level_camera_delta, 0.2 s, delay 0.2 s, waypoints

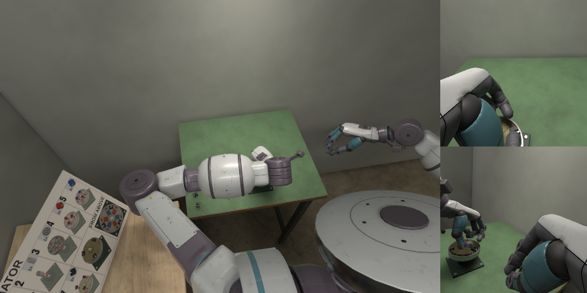R 433 844 584, -49 86 -15, -70 -28 66, 0, tips 20 51 153, 30 65 154, 5 64 154. L 194 933 574, 29 93 21, 63 -2 -78, 13, tips 24 -35 134, 26 -82 135, 8 -54 93. Base. Camera 1029, 0 81 58, 100 0 0

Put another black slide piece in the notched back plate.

R499501499t501503500i500497499m500498498 L498490500500500500499t500501500i500500500m500500500 B500500500
